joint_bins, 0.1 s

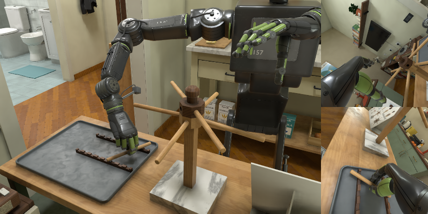R joints 52 83 -78 90 122 -42 -66, 405 -435 856, -1 -2 -100, 64 77 -2, 7, tips 15 35 125, 24 58 126, 7 58 126, -10 41 61, -21 40 55. L joints -66 146 81 111 50 -28 45, 515 -57 1224, 55 -34 -76, -30 77 -56, 96, tips 15 12 123, 21 -106 124, 4 -106 125, -13 -107 122, -28 -104 102. Torso joints 457. Base. Camera 1123 -86 1430, -84 -27 -46, -30 96 -3

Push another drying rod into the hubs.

128 128 128 128 128 128 128 0 129 125 129 129 130 128 128 129 128 128 128 128 128 128 128 128 128 128 128 128 128 128 255 128 128 128 128 128 128 128 128 128 128 128 128 128 128 128 128 128 128 128
